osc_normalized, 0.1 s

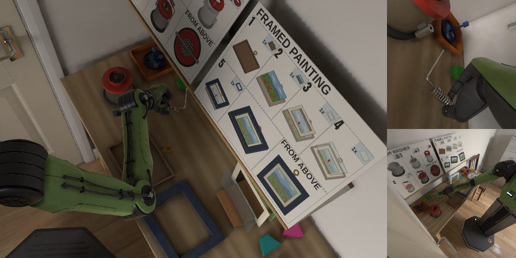R 469 -464 60, -10 -50 -86, 99 -16 -3, 5, tips 16 31 124, 16 59 125, 7 45 63, -10 43 56. Base. Camera -236 -430 1257, 46 -9 -88, -7 -100 6

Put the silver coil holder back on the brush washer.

[-0.001, 0.007, 0.040, -0.059, 0.030, 0.089, 1.00, 0.000, 0.000, 0.000, 0.000, 0.000, 0.000, 0.000, 0.000, 0.000, 0.000, 0.000, 0.000, 0.000, 0.000, 0.000]
